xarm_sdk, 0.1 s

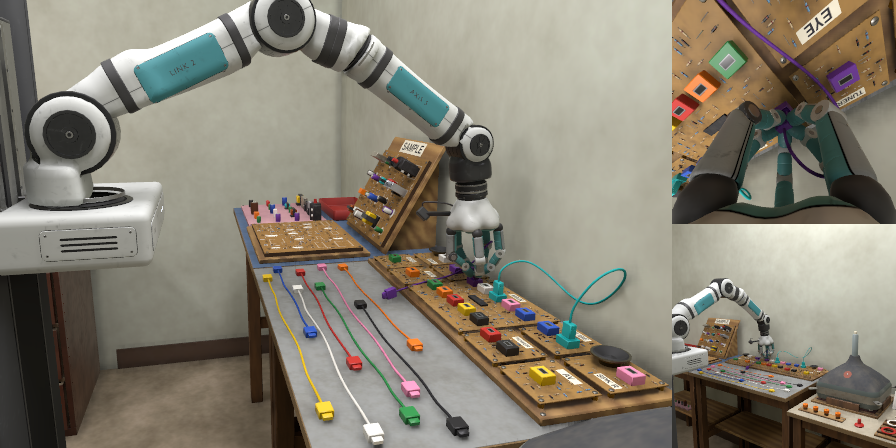R 756 39 50, 12 0 -99, 99 -2 12, 6, tips 0 -11 143, 14 -1 141, 6 10 141, -6 10 140, -14 -1 141. Base. Camera 237 -888 373, 24 95 -22, 97 -24 0
arm.set_servo_cartesian([755.8, 38.9, 49.6, 173.4, -0.1, 89.0])
arm.set_gripper_position(34)
arm.move_thumb(0.0, -10.5, 143.0)
arm.move_index(14.0, -0.7, 140.6)
arm.move_middle(5.7, 10.0, 140.7)
arm.move_ring(-5.8, 9.8, 140.5)
arm.move_little(-14.4, -1.4, 141.0)
base.move(0.0, 0.0, 0.0)

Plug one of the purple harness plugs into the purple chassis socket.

arm.set_servo_cartesian([755.8, 39.0, 49.2, 173.2, -0.1, 89.0])
arm.set_gripper_position(109)
arm.move_thumb(0.0, 12.5, 125.0)
arm.move_index(-16.0, 5.3, 116.7)
arm.move_middle(-10.3, -14.0, 116.7)
arm.move_ring(10.2, -14.1, 116.5)
arm.move_little(16.7, 4.6, 117.0)
base.move(-0.2, 0.0, 0.0)
